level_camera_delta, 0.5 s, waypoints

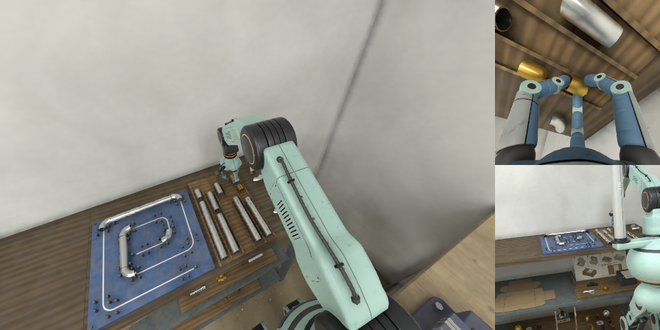R -74 705 611, 0 100 0, -46 0 89, 27, tips 0 -21 146, 19 10 146, -19 11 146. Base. Camera 1528, 0 71 70, 100 0 0

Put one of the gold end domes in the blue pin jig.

R488458486500493500484t500503498i492499497m507496497
